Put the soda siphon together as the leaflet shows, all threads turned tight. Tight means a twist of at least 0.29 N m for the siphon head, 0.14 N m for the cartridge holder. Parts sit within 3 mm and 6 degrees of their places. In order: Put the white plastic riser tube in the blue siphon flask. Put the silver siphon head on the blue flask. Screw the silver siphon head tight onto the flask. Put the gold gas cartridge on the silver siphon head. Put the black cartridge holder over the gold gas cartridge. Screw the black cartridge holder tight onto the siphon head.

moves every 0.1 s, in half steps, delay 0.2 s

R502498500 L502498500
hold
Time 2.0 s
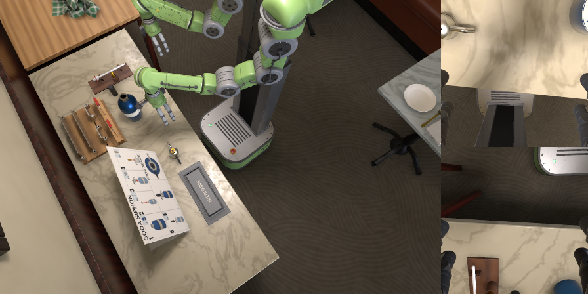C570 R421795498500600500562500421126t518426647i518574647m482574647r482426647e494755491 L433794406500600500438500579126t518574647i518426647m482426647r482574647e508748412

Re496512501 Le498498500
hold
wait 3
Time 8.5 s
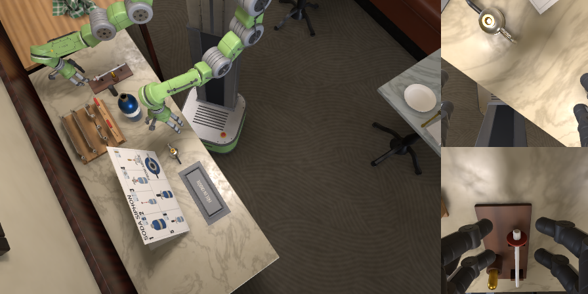C570 R325819464525596516445500584042t518471646i518529647m482529647r482471647e381737474 L438794388500600500405500530126t518574647i518426647m482426647r482574647e498748435

R502500502t500502500i500497500m500497500r500503500
R506512507t500504500i500495500m500495500r500505500
R513524512t500504500i500495500m500495500r500505500
R516536515t500504500i500495500m500495500r500505500
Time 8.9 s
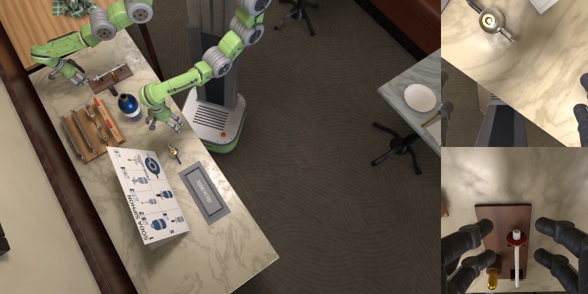C570 R325820464525595516445500583038t518473646i518527647m482527647r482473647e381738474 L438794388500600500405500530126t518574647i518426647m482426647r482574647e498748435

R518542515t500504500i500496500m500496500r500504500
R515542513t500508498i500488496m500488496r500512496
R514538509t500501500i500498500m500498500r500502500
R510528506t500505499i500492498m500492498r500508498
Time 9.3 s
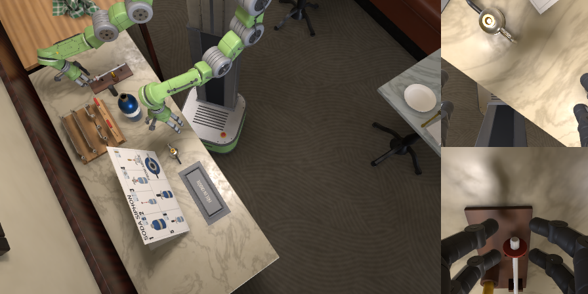C570 R328829467525595516445500584025t518479646i518520646m482520646r482480646e382741475 L438794389500600500405500530126t518574647i518426647m482426647r482574647e498748435

R507520505t500498501i500504502m500504502r500496502
R505510503
hold
hold
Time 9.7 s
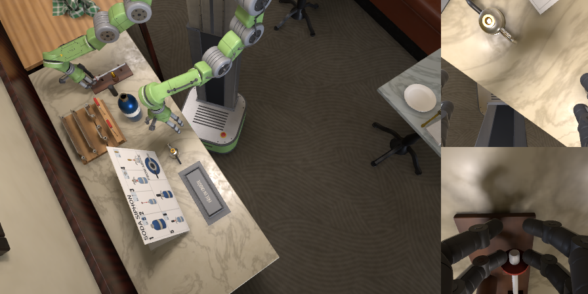C570 R329834468525595516445500584021t518481646i518517646m482517646r482483646e382743475 L438794388500600500405500530126t518574647i518426647m482426647r482574647e498748435

Rt500502500i500497500m500497500r500503500
Rt500504500i500495500m500495500r500505500
Rt500504500i500495500m500495500r500505500
Rt500504500i500495500m500495500r500505500
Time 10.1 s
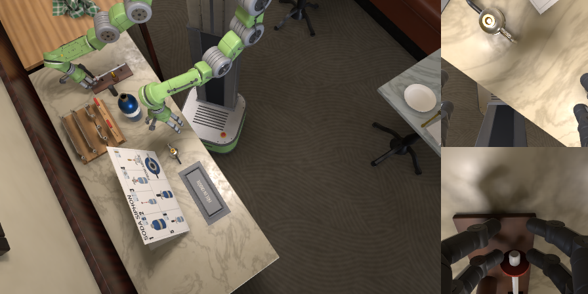C570 R329834468525595516445500584023t518480646i518519647m482519647r482481647e383743475 L438794389500600500405500530126t518574647i518426647m482426647r482574647e498748435

Rt500504500i500495500m500495500r500505500
Rt500504500i500495500m500495500r500505500
Rt500504501i500495500m500494500r500506500
Rt500504501i500495500m500499500r500501500
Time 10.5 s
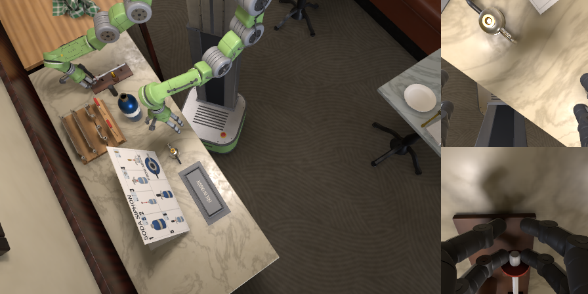C570 R329834468525595516445500584010t518486646i518512647m482513647r482487647e383743475 L438794388500600500405500530126t518574647i518426647m482426647r482574647e498748435

Rt500505500i500495500m500500499r500500499
Rt500506500i500495500
Ri500498500m500497499r500503499
Rt500508496i500488494m500485494r500515494
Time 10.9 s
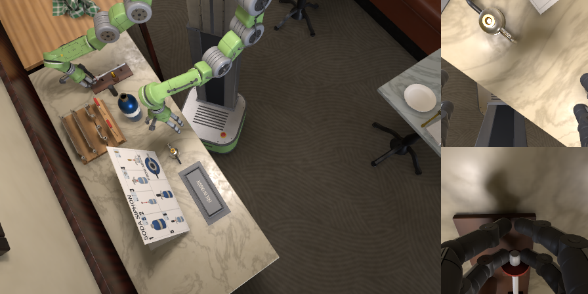C570 R329834468525595516445500584000t518491647i518507647m482513647r482487647e383743475 L438794388500600500405500530126t518574647i518426647m482426647r482574647e498748435

Rt500519488i500472482m500468483r500532483
Rt500528479i500459467m500456468r500544468
Rt500529479i500459466m500455466r500545466
Rt500528480
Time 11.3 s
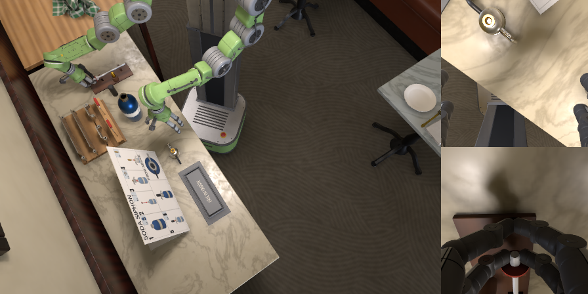C570 R329834468525595516445500584000t518495645i518505646m482511646r482489646e383743475 L438794388500600500405500530126t518574647i518426647m482426647r482574647e498748435

hold
R505496503
R505494503
Rt500522485i500466474m500462474r500538474
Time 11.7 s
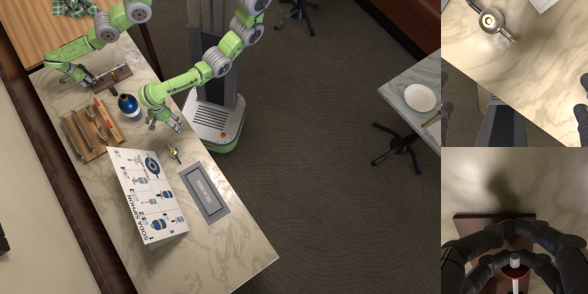C570 R330834468525595516445500584000t518496645i518505645m482510646r482490646e383743476 L438794388500600500405500530126t518574647i518426647m482426647r482574647e498748435

Rt500515490i500473482m500469482r500530482
Rt500509494i500483489m500478489r500522489
Rt500502498i500493496m500487495r500513495
R504488501t500497500i500502500m500495498r500505498
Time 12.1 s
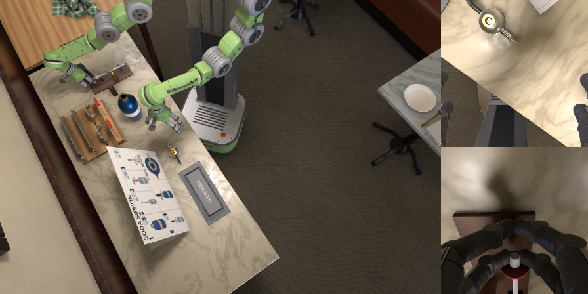C570 R330834468525595516445500584000t518494645i518504645m482510646r482490646e383743476 L438794389500600500405500530126t518574647i518426647m482426647r482574647e498748435

R504472501r500506498
R502450502
R502428502t500505497i500493496m500486494r500514494
R503412497t500518490i500475484m500469482r500531482
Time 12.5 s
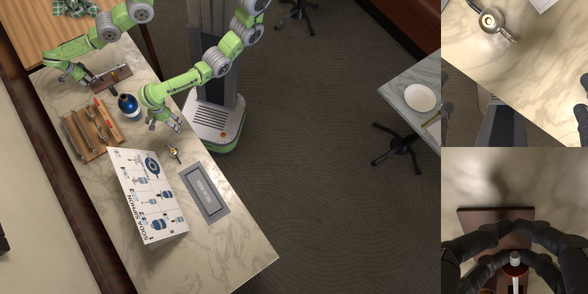C570 R330828468525596516445500583000t518491645i518506645m482512647r482488647e385743476 L438794388500600500405500530126t518574647i518426647m482426647r482574647e498748435

R506402489501500504500t500528482i500463471m500456468r500544468
R509396475501500512500t500522486i500470478m500461474r500538474
R514390460502500518500t500514492i500478487m500469483r500530483
R517388449503502524500t500507496i500487493m500478490r500521490
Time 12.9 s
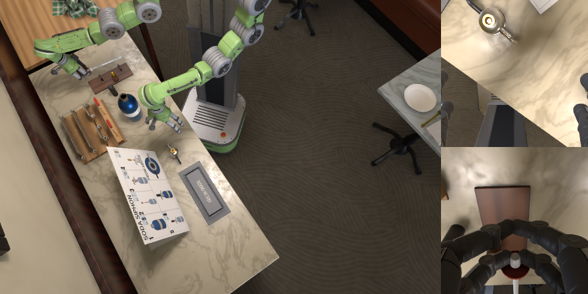C570 R330808465520597516445497583000t518494643i518504643m482510646r482490646e392738477 L438794389500600500405500530126t518574647i518426647m482426647r482574647e498748435

R521388446502502526500t500500499i500497498m500488495r500512495
R523390446500502527500t500495501i500504502m500494498r500505499
R525390445498504527500i500504502m500494498r500505498
R527392447498506527500
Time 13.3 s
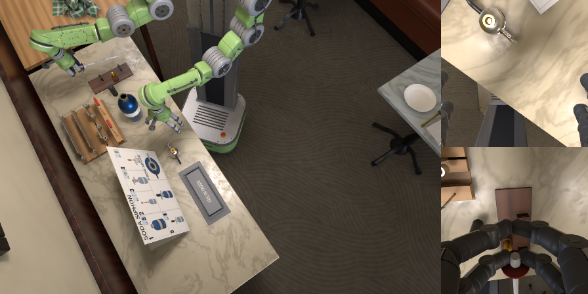C570 R333785454501599517447486584000t518491644i518505644m482512647r482489647e403733475 L439794388500600500405500530126t518574647i518426647m482426647r482574647e498748435

R531392448496508528500t500512495i500485492m500477489r500523489e533484491
R538394449492508528500t500524486i500468477m500462475r500538475e529494492
R542394448490510529500t500528482i500463470m500455466r500545466e528498490 Le498502498
R548396450488512531500t500520487i500471479m500462474r500538474e526498488 Le500496498
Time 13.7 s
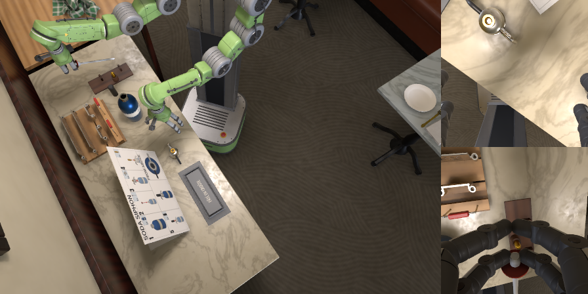C570 R338765444483597515455479587000t518492643i518504643m482511647r482489646e409730474 L438794389500600500405500530126t518574647i518426647m482426647r482574647e498748435

R555398451487514534500t500513492i500480486m500470482r500530482e531496491
R564406455481516535500t500507496i500488493m500478489r500522489
R575412459476518540500t500500499i500498499m500487495r500512495
R590428464473518545500t500495502i500505503m500495499r500505499
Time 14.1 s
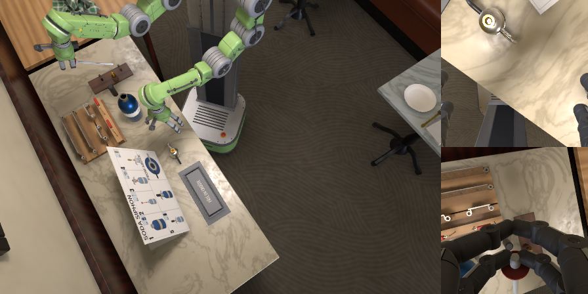C570 R349740431457590507470479593000t518493642i518504643m482510646r482490646e418730472 L438794388500600500405500530126t518574647i518426647m482426647r482574647e498748435

R602452471470518548500t500495501m500495498
R613480481470516550500t500497502i500504502m500494498r500506498
R616504489475512553500t500511495i500485491m500477488r500523488
R607524495481506551500t500524487i500468477m500462475r500538475
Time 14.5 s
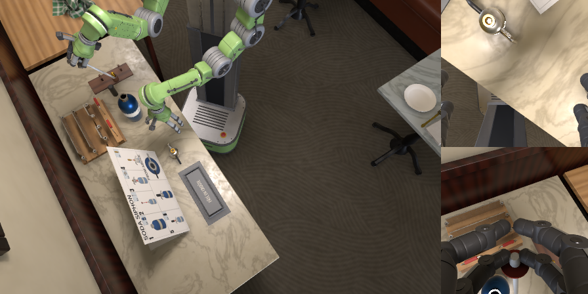C570 R369729424429570497488492599004t518488644i518508645m482512647r482488647e430740478 L439794389500600500405500530126t518574647i518426647m482426647r482574647e498748435

R594540500486502546500t500528482i500464470m500455466r500545466
R568544501491502533500t500520488i500472480m500462475r500538475
R531538501t500513492i500480488m500478486r500523486
R508528500t500506496i500489494m500487492r500514492
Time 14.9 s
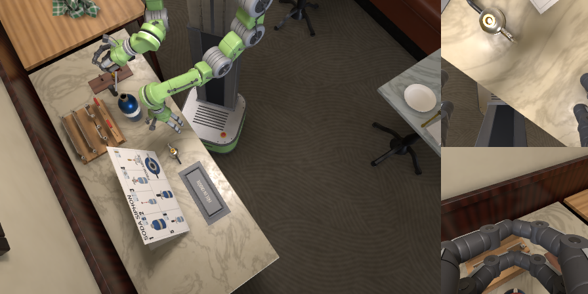C570 R388734423410542492491501600000t518494642i518503642m482504643r482496644e433750492 L439794389500600500405500530126t518574647i518426647m482426647r482574647e498748435

Rt500489503i500510505m500503503r500498503
Rt500489503i500511505m500503502r500497502
Rt500489503i500510505m500502502r500498502
Ri500503502m500499501r500500501
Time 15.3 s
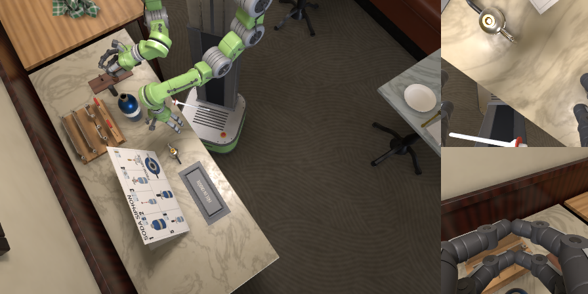C570 R389738423409541493492501600007t518486644i518509645m482507646r482493646e433751493 L438794388500600500405500530126t518574647i518426647m482426647r482574647e498748435

Ri500499500r500501500
Ri500497500m500498500r500502500
Rt500495501i500496500
R502500502t500496501i500496500m500498500r500502500
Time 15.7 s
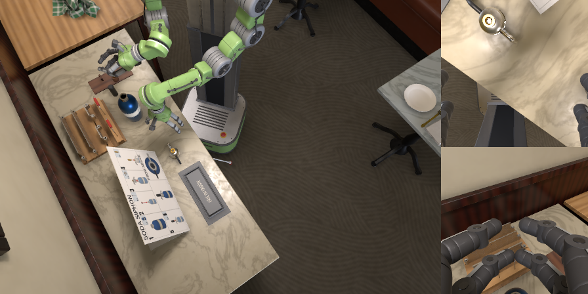C570 R389738423409542493492500600016t518480646i518512647m482507647r482492647e433751493 L439794389500600500405500530126t518574647i518426647m482426647r482574647e498748435

Rt500498500i500496499m500498499r500502499
Rt500514495i500480489m500480489r500521489
Rt500527487i500466475m500464474r500536474
Rt500531483i500463468m500458464r500542464
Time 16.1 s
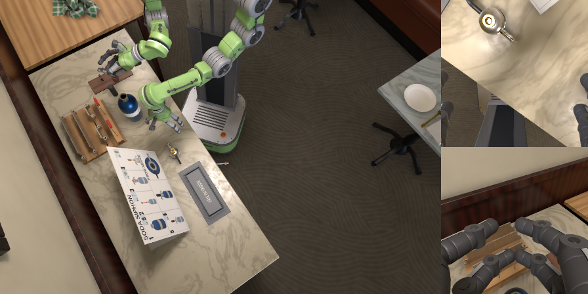C570 R389738423409542493492500600014t518477646i518507647m482507647r482493647e433751493 L438794388500600500405500530126t518574647i518426647m482426647r482574647e498748435

Rt500521489i500475480m500462471r500538470
Rt500514493i500484489m500470479r500529479
Rt500507497i500492495m500479487r500521487
Rt500499500i500501501m500489494r500511494
Rt500492502i500510505m500499499r500501499
Ri500510505m500500499r500500499
Rt500497501i500506502m500498498r500503498
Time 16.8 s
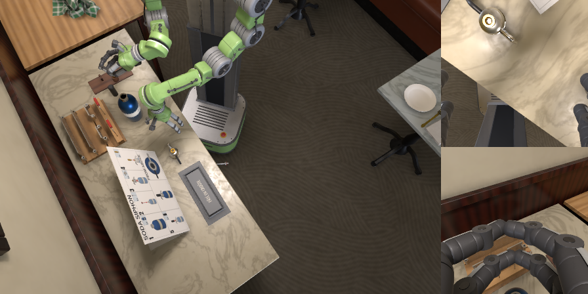C570 R389738423409542493492500600000t518486643i518497640m482505645r482495645e433751493 L438794388500600500405500530126t518574647i518426647m482426647r482574647e498748435

Rt500514495i500483490m500479487r500521487
Rt500526487i500467475m500466473r500535473
Rt500527485i500466472m500462467r500537467
Rt500519490i500476482m500468475r500532474
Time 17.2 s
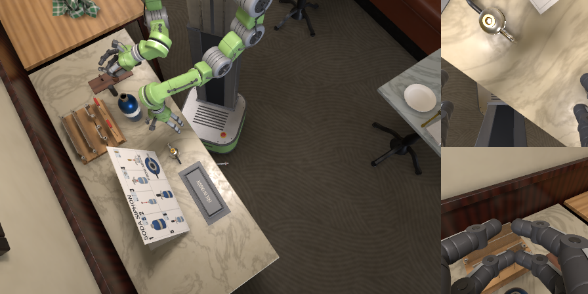C570 R389738423409542493492500600002t518483644i518502642m482506644r482495645e433751493 L439794388500600500405500530126t518574647i518426647m482426647r482574647e498748435

Rt500512494i500484489m500476483r500524482
Rt500506497i500492495m500484490r500516490
Rt500499501i500501501m500494497r500507497
Rt500492503i500511505m500503502r500498502
Rt500492503i500511505m500503502r500497502
Rt500496501i500506503m500500501r500499500
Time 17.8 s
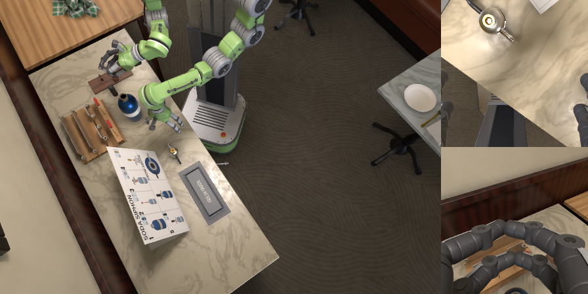C570 R389738423409542493492500600000t518484644i518499641m482506643r482494644e433751493 L439794388500600500405500530126t518574647i518426647m482426647r482574647e498748435

Rt500513494i500483490m500482488r500518488
Rt500527486i500466475m500466474r500534474
Rt500528485i500465472m500464470r500536470
Rt500518491i500478484m500471478r500530478
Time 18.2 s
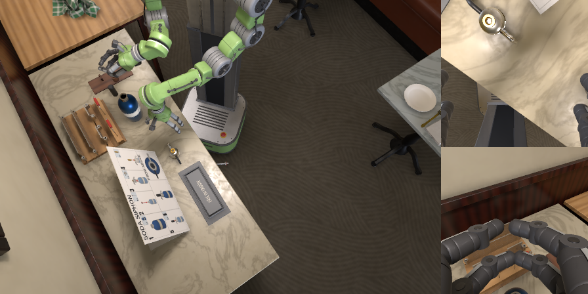C570 R389738423409542493492500600000t518487642i518497639m482505642r482495642e433751493 L438794388500600500405500530126t518574647i518426647m482426647r482574647e498748435

Rt500511494i500486491m500479486r500522486
Rt500504498i500494497m500487493r500513493
Rt500497501i500503502m500496499r500505499
Rt500491503i500512506m500503503r500497503
Ri500511505
Rt500501500i500501500m500495498r500506498
Rt500518492i500478486m500476484r500525484
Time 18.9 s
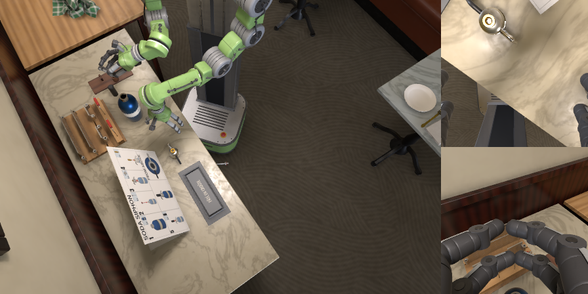C570 R389738423409542493492500600010t518479645i518505644m482508644r482492644e433751493 L438794388500600500405500530126t518574647i518426647m482426647r482574647e498748435

Rt500530484i500463471m500463470r500537470
Rt500524486i500469475m500464470r500535470
Rt500517491i500479485m500471479r500528479
Rt500510495i500488492m500479487r500520487
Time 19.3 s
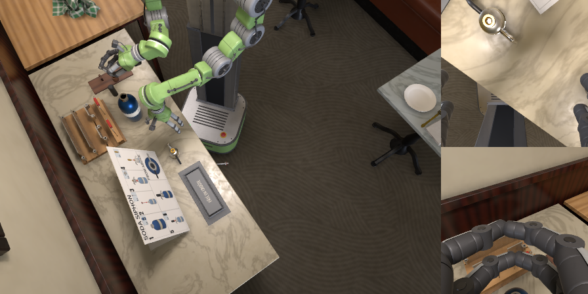C570 R389738423409542493492500600000t518487642i518497639m482505642r482495642e433751493 L438794388500600500405500530126t518574647i518426647m482426647r482574647e498748435

Rt500503498i500496498m500487493r500512493
Rt500496501i500505503m500496499r500504499
Rt500491503i500512506m500503503r500497503
Rm500503502r500497502
Rt500505498i500494497m500489494r500511494
Rt500522490i500473482m500471480r500529480
Rt500530484i500463470m500463469r500537469
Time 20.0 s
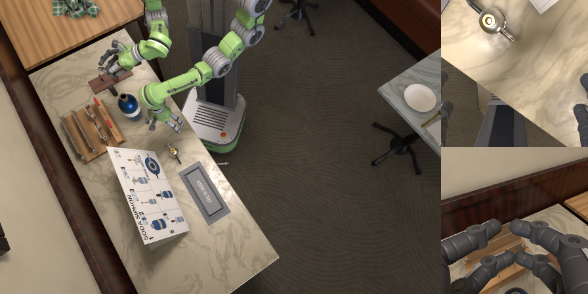C570 R389738423409542493492500600012t518478645i518506644m482508644r482492644e433751493 L438794388500600500405500530126t518574647i518426647m482426647r482574647e498748435

Rt500522488i500472477m500465471r500535471
Rt500516492i500480485m500472479r500528479
Rt500509495i500488492m500480487r500520487
Rt500502499i500496498m500488494r500512494
Rt500495501i500505502m500496499r500504499
Rt500490503i500512506m500503503r500497503
hold
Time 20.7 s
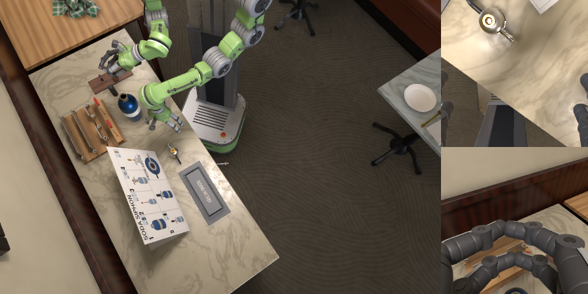C570 R389738423409542493492500600000t518486642i518497640m482505642r482495642e433751493 L438794388500600500405500530126t518574647i518426647m482426647r482574647e498748435

Rt500502500i500498500m500493497r500507497
Rt500520492i500476485m500474483r500526483
Rt500531483i500462469m500463468r500538468
Rt500524487i500471476m500465470r500535470
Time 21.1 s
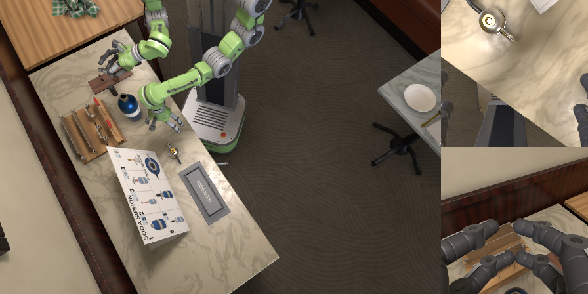C570 R389738423409542493492500600012t518478645i518506644m482507644r482493644e433751493 L439794388500600500405500530126t518574647i518426647m482426647r482574647e498748435

Rt500516492i500480485m500472479r500528479
Rt500509496i500488492m500480487r500520487
Rt500502499i500496498m500488494r500512494
Rt500495502i500505503m500496499r500504499
Rt500490503i500512506m500503503r500497503
Rm500503502
